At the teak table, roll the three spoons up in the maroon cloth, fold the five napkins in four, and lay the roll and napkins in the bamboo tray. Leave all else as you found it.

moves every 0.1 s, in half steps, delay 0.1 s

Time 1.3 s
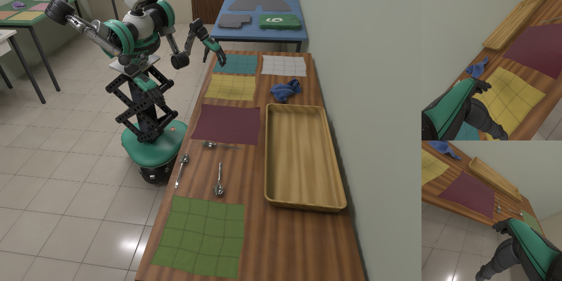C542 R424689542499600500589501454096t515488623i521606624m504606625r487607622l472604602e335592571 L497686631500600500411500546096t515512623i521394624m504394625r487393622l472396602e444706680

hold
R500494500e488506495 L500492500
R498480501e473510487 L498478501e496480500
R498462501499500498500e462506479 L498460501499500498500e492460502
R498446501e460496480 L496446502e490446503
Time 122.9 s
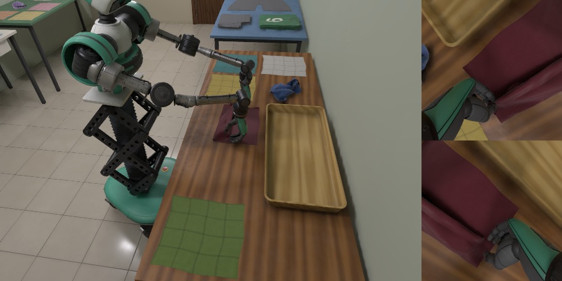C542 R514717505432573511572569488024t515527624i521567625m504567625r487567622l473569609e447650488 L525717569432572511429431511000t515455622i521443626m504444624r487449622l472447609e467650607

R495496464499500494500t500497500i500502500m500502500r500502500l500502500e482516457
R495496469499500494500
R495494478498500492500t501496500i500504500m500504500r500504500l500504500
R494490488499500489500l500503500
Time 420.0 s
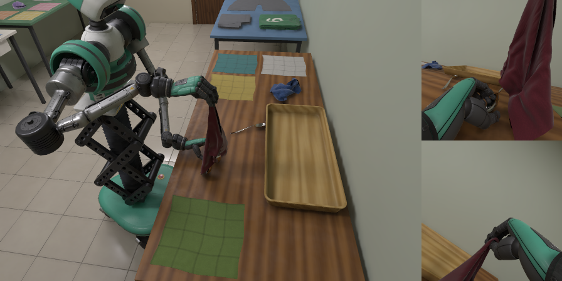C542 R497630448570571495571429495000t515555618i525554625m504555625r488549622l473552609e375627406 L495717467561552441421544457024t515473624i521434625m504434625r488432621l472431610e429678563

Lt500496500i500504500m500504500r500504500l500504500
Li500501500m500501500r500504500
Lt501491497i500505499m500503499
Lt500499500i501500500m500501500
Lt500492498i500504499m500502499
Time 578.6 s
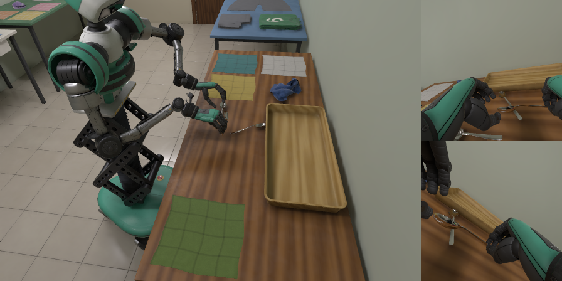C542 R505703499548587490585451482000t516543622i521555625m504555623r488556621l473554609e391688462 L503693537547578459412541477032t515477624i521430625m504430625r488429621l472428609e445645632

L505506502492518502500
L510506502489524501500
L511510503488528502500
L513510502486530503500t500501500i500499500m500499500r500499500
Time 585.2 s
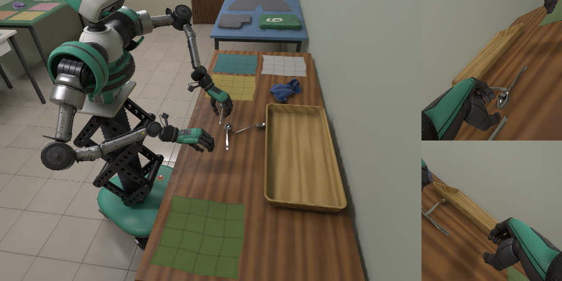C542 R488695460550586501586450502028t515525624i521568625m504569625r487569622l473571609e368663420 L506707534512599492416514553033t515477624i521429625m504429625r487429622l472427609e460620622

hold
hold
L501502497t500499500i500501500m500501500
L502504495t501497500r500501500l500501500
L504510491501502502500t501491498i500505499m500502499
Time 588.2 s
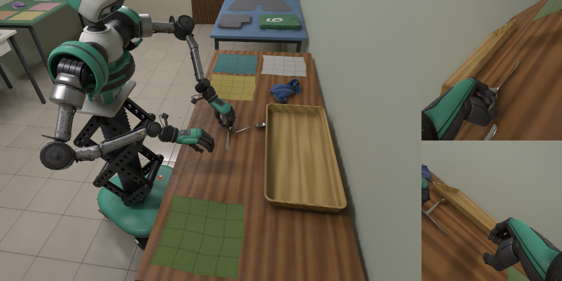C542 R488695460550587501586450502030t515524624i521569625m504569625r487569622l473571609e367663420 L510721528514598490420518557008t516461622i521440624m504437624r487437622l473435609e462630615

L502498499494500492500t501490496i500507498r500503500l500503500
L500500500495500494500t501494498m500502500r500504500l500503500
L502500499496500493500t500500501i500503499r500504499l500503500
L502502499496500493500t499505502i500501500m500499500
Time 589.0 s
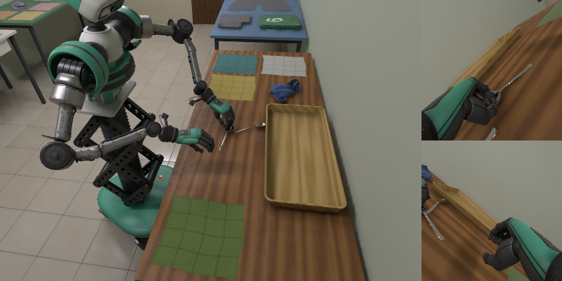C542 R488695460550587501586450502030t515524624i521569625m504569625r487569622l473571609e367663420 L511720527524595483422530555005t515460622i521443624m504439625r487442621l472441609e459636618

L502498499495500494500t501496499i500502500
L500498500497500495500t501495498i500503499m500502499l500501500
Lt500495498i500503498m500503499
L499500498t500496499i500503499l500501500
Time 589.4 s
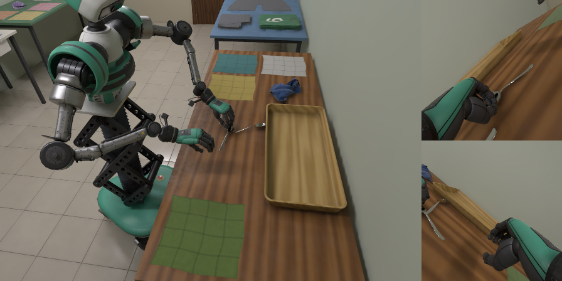C542 R488695460550586501586450502030t515524624i521569625m504569625r487569622l473571609e367663420 L511720527528594480423534554000t516457621i521444624m504440624r487442621l472442609e457639619

Lt500498500i500501500m500501500
Lt500499500
Lt499505503i500500501m500502501r500504501l500505500
Lt499504503i500501501
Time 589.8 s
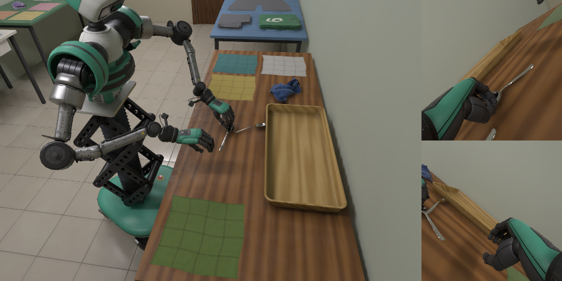C542 R488695460550586501586450502030t515524624i521569625m504569625r487569622l473571609e367663420 L511720527528594481423534554000t516456622i521444624m504442624r487442621l472443609e457639619

Lt500502502i500502501m500503501r500504500
Lt500498501i500503501m500504501r500504500
Lt500506500i500496500m500497500r500494500l500493500
Lm500496500
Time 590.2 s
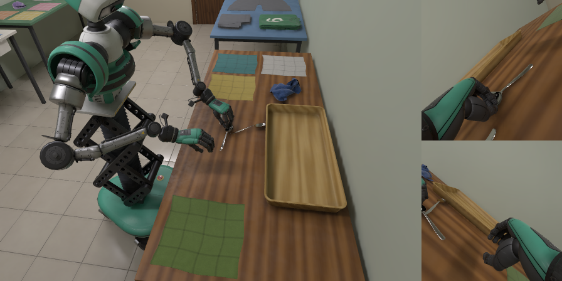C542 R488695460550586501586450502030t515524624i521569625m504569625r487569622l473571609e367663420 L511720527528594481423534554000t515459624i521446626m504446626r487447622l472447609e457639619

Lt500507500r500492500
Lt500503500r500497500l500496500
hold
Lr500501500
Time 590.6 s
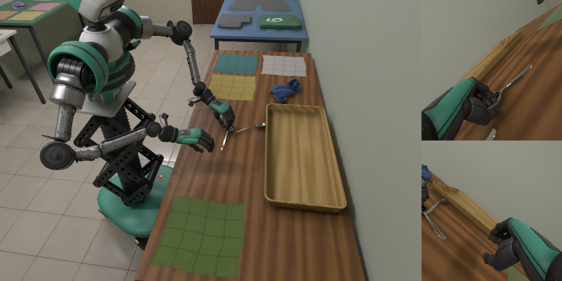C542 R488695460550586501586450502030t515524624i521569625m504569625r487569622l473571609e367663420 L511720527528594481423534554010t515466624i521441625m504441625r487439622l472439609e457639619

Lt500505500i500495500m500495500r500496500l500494500
hold
hold
hold
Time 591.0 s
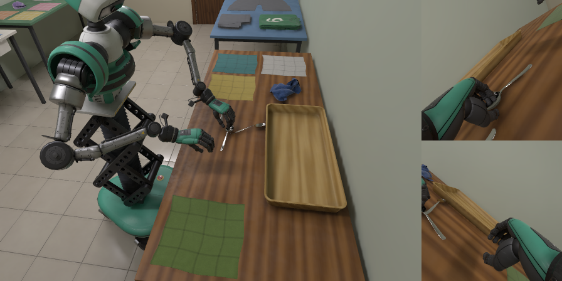C542 R488695460550586501586450502030t515524624i521569625m504569625r487569622l473571609e367663420 L511720527528594481423534554018t515470624i521437625m504437625r487436622l472434609e457639619

L501496502t500502500i500498500m500498500r500499500l500499500
L499492503502498504500
L497486504504498507500t500502500i500498500m500498500r500498500l500498500
L496480505508498511500
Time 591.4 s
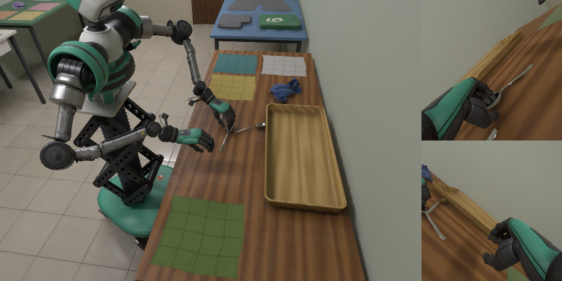C542 R488695460550586501586450502030t515524624i521569625m504569625r487569622l473571609e367663420 L511719528527595481422533554022t515471624i521435625m504435625r487435622l472433609e457638619

L494474510510498515500t500502500i500498500m500498500r500498500l500498500
L493470508511498517500
L494470510511498517500t500502500i500498500m500498500r500498500l500498500
L493470508510498515500
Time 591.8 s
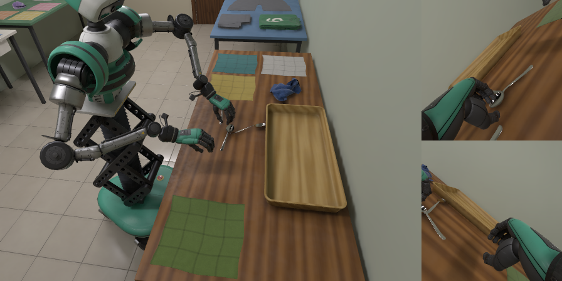C542 R488695460550586501586450502030t515524624i521569625m504569625r487569622l473571609e367663420 L510715529517598488419521555026t514473624i521433625m504433625r487433622l472431609e460630619

L495474507509498513500t501502500i500498500m500498500r500498500l500498500
L496482505507498510500
L497490504505500506500
Lt500501500
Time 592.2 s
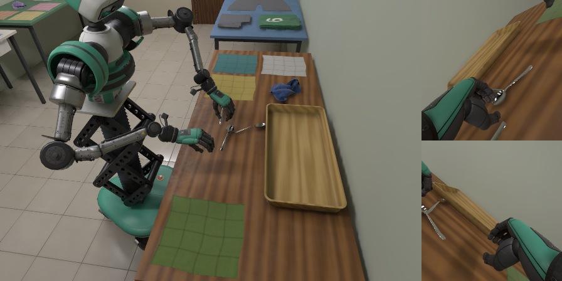C542 R488695460550586501586450502030t515524624i521569625m504569625r487569622l473571609e367663420 L508710531510599493417512554029t515475624i521431625m504431625r487431622l472429609e461622618

hold
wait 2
L503502496501500502500
L507504492501502502500
L515510485502506504500e513490473
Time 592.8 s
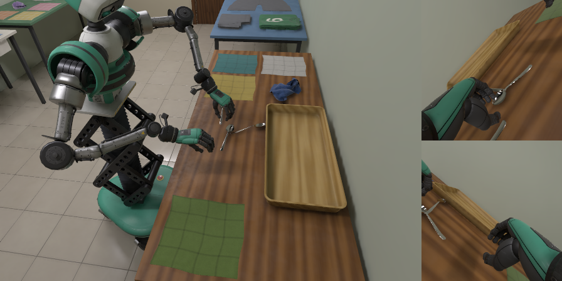C542 R488695460550586501586450502030t515524624i521569625m504569625r487569622l473571609e367663420 L509710531509599494417510555030t515476624i521431625m504431625r487430622l472428609e462621617

L518514482505510504500
L521518480505510506500
L519518481505510504500e512502467
L517518484502508504500e508512476
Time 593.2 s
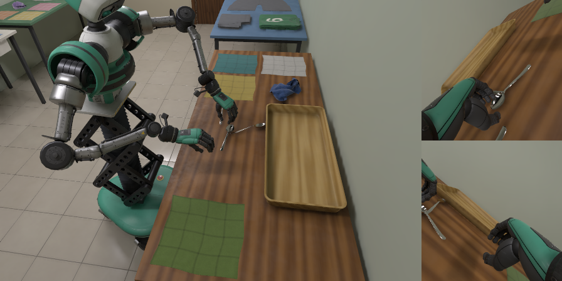C542 R488695460550586501586450502030t515524624i521569625m504569625r487569622l473571609e367663420 L512713528505600496420506559030t515476624i521431625m504431625r487430622l472428609e465619611

L511516492502506504500e505516484
L506514495
L504512498
L499510498
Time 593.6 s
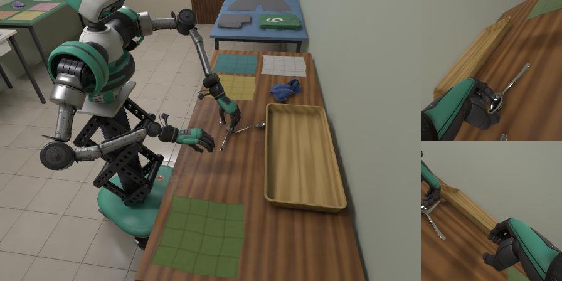C542 R488695460550587501587450502030t515524624i521569625m504569625r487569622l473571609e367663420 L514716526502600498422503563030t515476624i521431625m504431625r487430622l472428609e466621607

L500510500
L500508500
L501508502
L498508501
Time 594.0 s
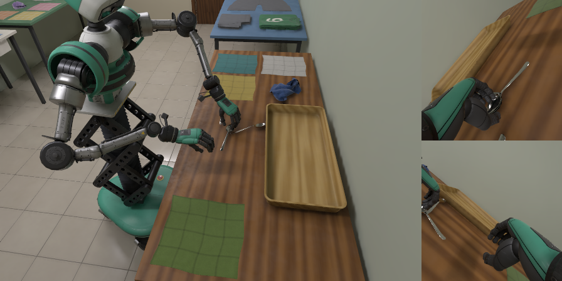C542 R488695460550586501586450502030t515524624i521569625m504569625r487569622l473571609e367663420 L514719526502600498422503563030t515476624i521431625m504431625r487430622l472428609e466623606

L498506501
L498504501
L496504502
L494504505
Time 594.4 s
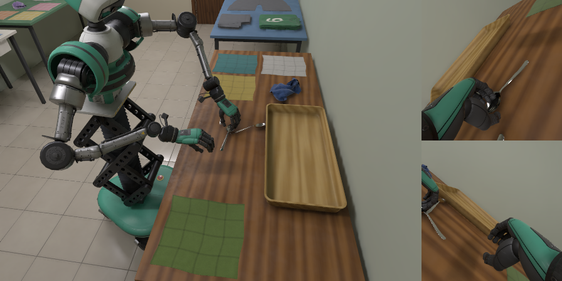C542 R488695460550586501586450502030t515524624i521569625m504569625r487569622l473571609e367663420 L514720526503600498422503563030t515476624i521431625m504431625r487430622l472428609e466624606

L494502505
L494502505
hold
L497500504
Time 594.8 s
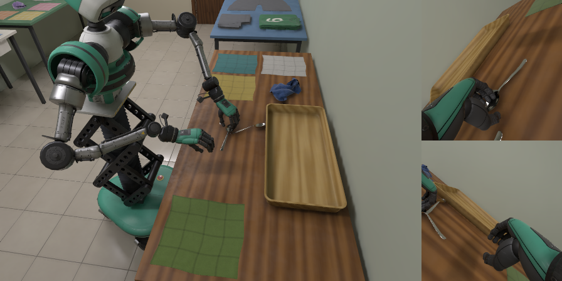C542 R488695460550586501586450502030t515524624i521569625m504569625r487569622l473571609e367663420 L513721527503600498422503563030t515476624i521431625m504431625r487430622l472428609e466625608

hold
hold
hold
L499500498
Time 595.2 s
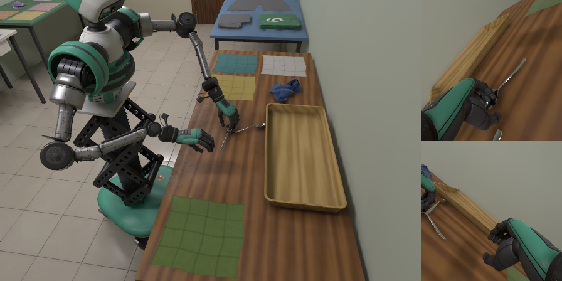C542 R488695460550586501586450502030t515524624i521569625m504569625r487569622l473571609e367663420 L513721527503600498422503563030t515476624i521431625m504431625r487430622l472428609e465625608

L501500497501500502500
L502502499504500503500
L502502499504500503500
L500502500502500504500
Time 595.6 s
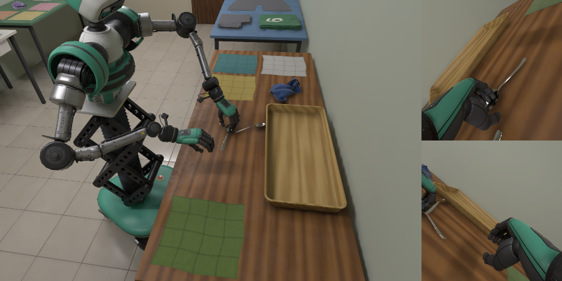C542 R488695460550586501586450502030t515524624i521569625m504569625r487569622l473571609e367663420 L513721527502600499422502563030t515476624i521431625m504431625r487430622l472428609e466624607

L500504500
L500504500501500502500
hold
hold
L500504500499500498500t500499500i500501500m500501500r500501500l501501500
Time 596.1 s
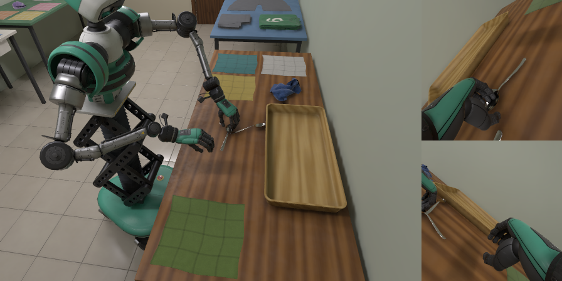C542 R488695460550586501586450502030t515524624i521569625m504569625r487569622l473571609e367663420 L513721527500600500422501563030t515476624i521431625m504431625r487430622l472428609e466624606

L500504500498500496500t500495499r500503500l501502500
L500504500498500496500t501486497i500506499m500503499
L502504499498500496500t502480495i500509498m500505499r500503500l500503500
L502504499496500497500t503475491i499514496m500507498
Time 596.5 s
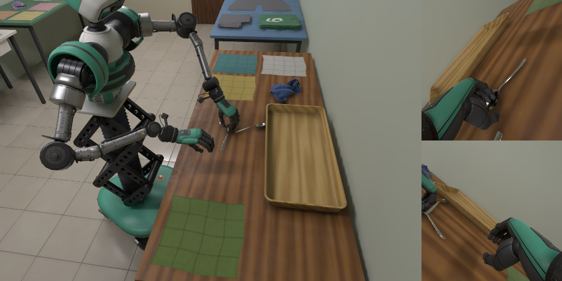C542 R488695460550586501586450502030t515524624i521569625m504569625r487569622l473571609e367663420 L513721526502600498422503563023t515471623i521433625m504433625r487433622l473430609e466625607

L499504498495500496500t503475489i499515496m500508498r500504500l500505500
L499504498495500496500t501485494i500510497m500504499r501505498
R500500500 L500508500498500496500t501487494i500513496m500504499r501506498l500504500
L500508500498500496500t501488495i500512496m500504499l500504500
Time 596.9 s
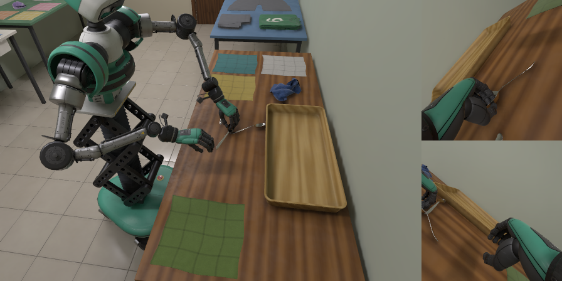C542 R488695460550586501586450502030t515524624i521569625m504569625r487569622l473571609e367663420 L514720526506600495422507563003t517456619i520438624m504439623r487434622l473435609e465627609

L500508500498500496500t501488495i500512497r500502499l500504500
L502508499496500497500i500511497m500503500
L502508499496500497500t501488496l500502500
Lt500491497i500508498m500502500r500498501
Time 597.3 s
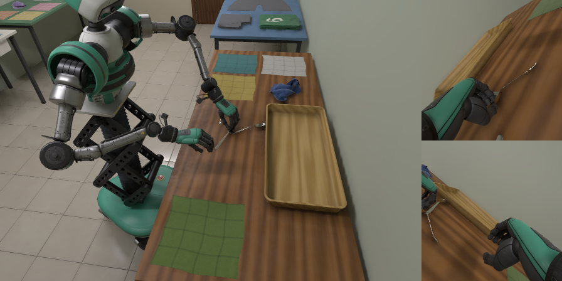C542 R488695460550586501586450502030t515524624i521569625m504569625r487569622l473571609e367663420 L514720526509599493423511562002t517457620i521440624m504441623r488438620l473439609e464630610

Lt500493498i500506498m500501500r500500501l500501500
Lt500496499i500504499
Lt500499500i500501500m500499501
Lt500501500i500499500m500498501
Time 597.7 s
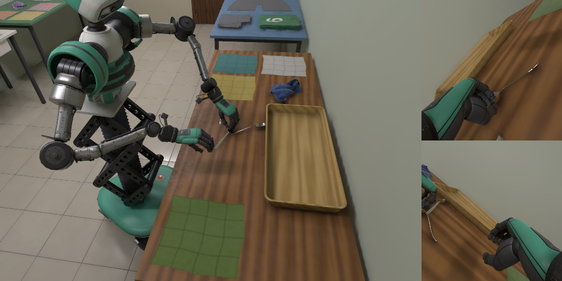C542 R488695460550586501586450502030t515524624i521569625m504569625r487569622l473571609e367663420 L515721526510599492423513562003t517458621i521440624m504441624r488437621l473440609e463631611

Lt500495498i500501500m500499500
Lt501489496i500504499m500502499
Lt501484493i500510497m500505498r500502499
L500504500t502480491i499513495m500505498r500503499
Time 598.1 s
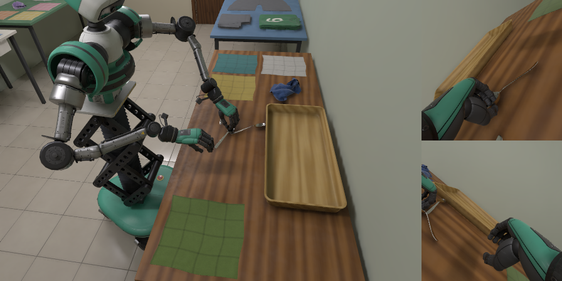C542 R488695460550586501586450502030t515524624i521569625m504569625r487569622l473571609e367663420 L515721525510599492423513562005t517460622i521440624m504440624r488438621l473440609e463631611

L500502500t501480491i499515495m500506498l500501500
L498502501
L498502501i500515494m501507497l500502500
L498502501t502481491i500516494m501508497r500501500l500502500
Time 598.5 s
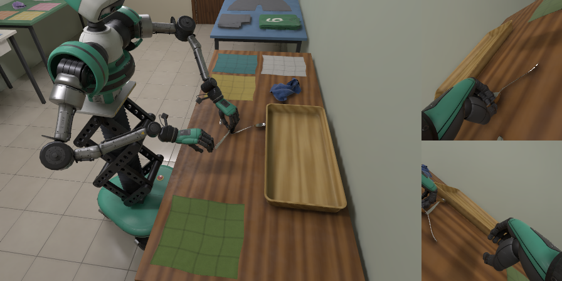C542 R488695460550586501586450502030t515524624i521569625m504569625r487569622l473571609e367663420 L515720525510599492423513562001t516457621i520441625m504441624r488440620l473441609e464630611

L498500501l500502500
L498500501
L498498501
L498492501t502480490r500502499l500501500
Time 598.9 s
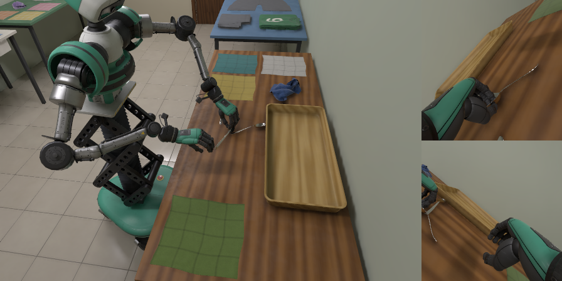C542 R488695460550586501586450502030t515524624i521569625m504569625r487569622l473571609e367663420 L515720525510599492423513562000t517457621i521442624m505443624r488440621l472443609e464630611

L496486502
L496480502t501483492i499513495m500505498e502478504
L496476500t500489496i499510496m500502500r500502500
L496474500
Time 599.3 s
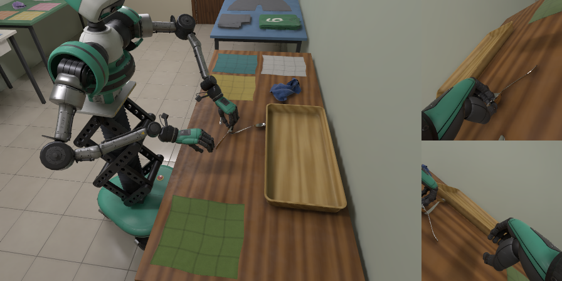C542 R488695460550587501586450502030t515524624i521569625m504569625r487569622l473571609e367663420 L514717526510599492423512562000t517456621i521443625m505445623r488440620l472444609e464628612

L494478501i500511496m500503499l500501500
L494478501500496500500t500488495i500512496r500502499
L492480502500492500500
L488480502499488498500
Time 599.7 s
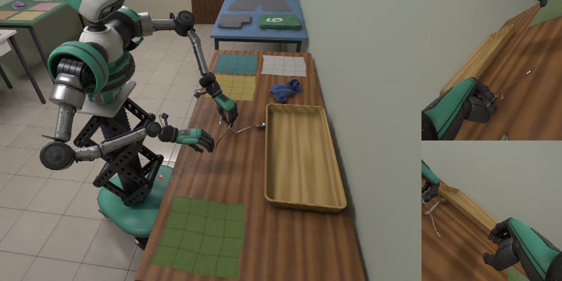C542 R488695460550586501586450502030t515524624i521569625m504569625r487569622l473571609e367663420 L513713526510599493422512562000t517456622i520443625m504445624r488441621l472445609e463625613

L487480505498484496500
L484480504498480496500
L484482504498478496500
L482482505498478496500
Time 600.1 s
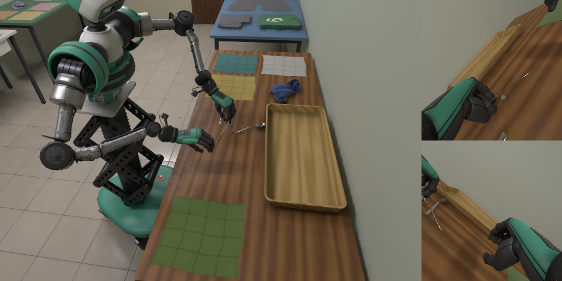C542 R488695460550586501586450502030t515524624i521569625m504569625r487569622l473571609e367663420 L511709526512599493416514553000t517456622i520443625m504445624r488441621l472445609e462625616

L484486504499480498500m500503499
L486488503499482498500t500486494i500512495
L490490503499486498500t499487495
L492492502499490498500l500501500
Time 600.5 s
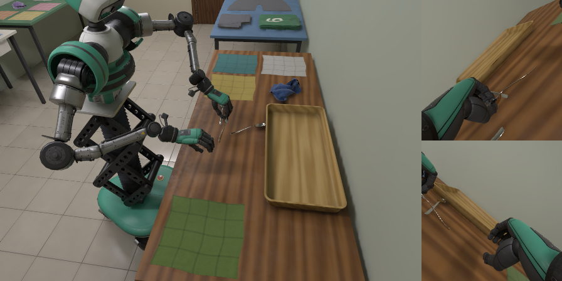C542 R488695460550586501586450502030t515524624i521569625m504569625r487569622l473571609e367663420 L508706527515599494410516540000t517456622i520443625m504445624r488441621l472445609e461627617

L496496502
L496498500500498500500e503494496
L498500501
hold
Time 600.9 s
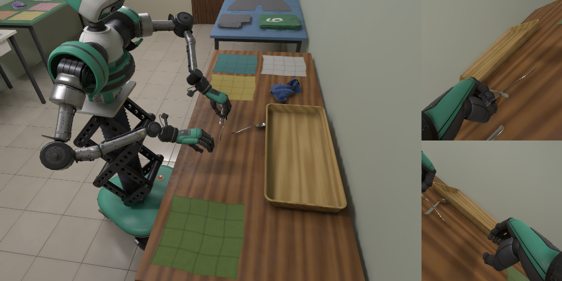C542 R488695460550586501586450502030t515524624i521569625m504569625r487569622l473571609e367663420 L507705528516599494408517536000t517457622i520443625m504445624r487441621l472446609e461627617

hold
hold
R503500505503500501500t500502500i500498500m500498500r500498500l500498500
R506500512505500504500t500504500i500499500m500499500r500496500l500496500 L500498500
R513502525510502506500t500502500m500498500r500498500l500498500
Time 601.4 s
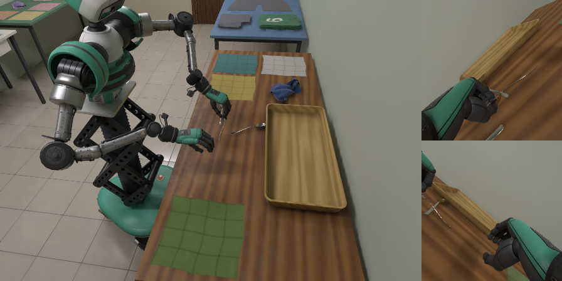C542 R488695460550587501587450501029t515524624i521569625m504569625r487569622l473571609e368663420 L506705528516599494408517536000t517457622i520443625m504445624r487441621l472446609e462627617

R519502535515502510500t500502500r500496500l500496500
R524504546518502513500t501506499i500497500m500498500
R529504550521502514500t500504500i500496500m500495500r500495500l500496500
R530506557523504517500t500504500i500496500l500497500
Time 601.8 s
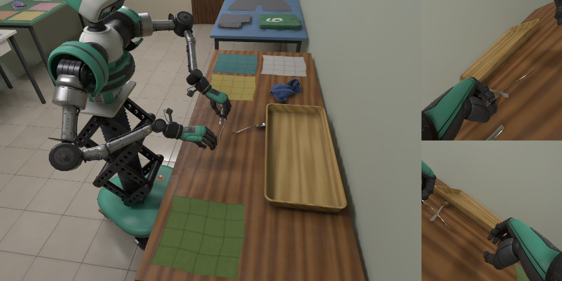C542 R492696467544589509590456496024t515528624i521567625m504567625r487565622l473567609e374667422 L507705528516599494408517536000t517457622i520443625m504445624r487441621l472446609e462627617

R531506558523504517500t500502501i500496500m500495500r500496500l500495500
R531506560523502517500t500503500i500496500m500495500
R530508557522502516500t500504500i500496500m500495500r500496500l500496500
R526508554521502514500t500505500i500495500m500496500
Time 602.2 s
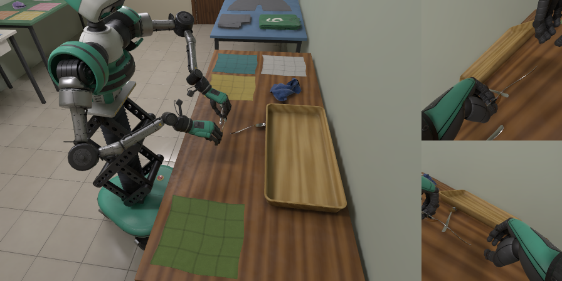C542 R497698479534592522594468488014t515532624i521562625m504561625r487560622l473562609e385673429 L507705528516599494408517536000t517457622i520443625m504445624r487441621l472446609e462627617

R523510549518504513500i500495500m500495500r500495500l499495500
R518510538514502509500t500504500i500495500m500495500r500494500l499495500
R513508529507502505500t500505500i500495500m500495500l500495500e523506517
R510510519504500503500i500495500m500496500r500496500l500496500
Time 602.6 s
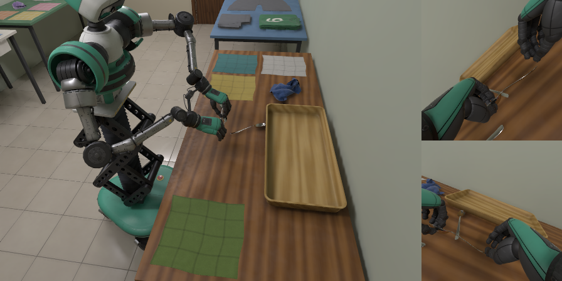C542 R502700489526591533596479483003t515537624i521556625m504555625r487555622l472557609e393677437 L507705528516599494408517536000t517457622i520443625m504445624r487441621l472446609e462627617

R506512515t500505500i500495500
R503516510t500504499i500497499m500498499
R502514508t500510497i499495498m501497499
R501512506t501514495i499492497m501496498
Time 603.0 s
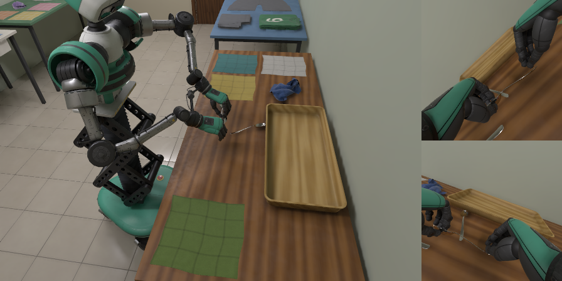C542 R503702492524591534597481482000t515541625i521552626m504551625r487551622l472553609e395678439 L507705528516599494408517536000t517457622i520443625m504445624r487441621l472446609e462627617

R500510504t501506498i499496499m500498500
R501506502t501503499i500497499m500499500
hold
Rt500503499
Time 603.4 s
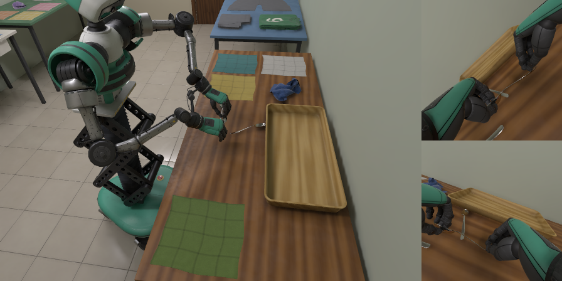C542 R504705493524591534596481482000t515543624i521552626m504550625r487551622l472553609e395679440 L507705528516599494408517536000t517457622i520443625m504445624r487441621l472446609e462627617

hold
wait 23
Lt498487495i500512495m500502500
hold
hold
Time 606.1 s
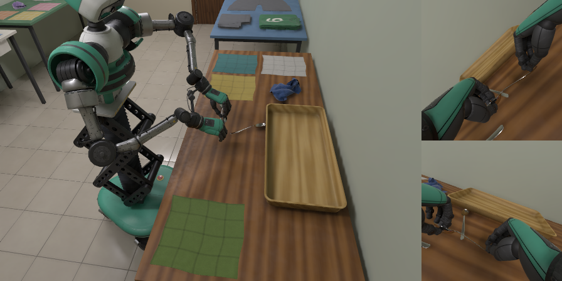C542 R504705493525591534596481482000t515542624i522552626m504550625r487551622l472553609e395679440 L507705528516599494408517536000t516457623i521443625m504445624r487441621l472446609e462627617

hold
hold
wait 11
L500500500498500501500
L500500500496500502500
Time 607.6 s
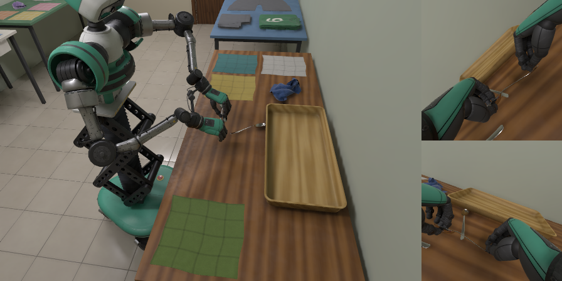C542 R504705493525591534596481482000t515542624i522552626m504550625r487551622l472553609e395679440 L507705528516599494408517536000t516457623i521443625m504445625r487440621l472446609e462627617

L501500502494500501500t499487494m500503498r501502500
L501498502492500502500
L499498503490502503500
L499498503488502504500
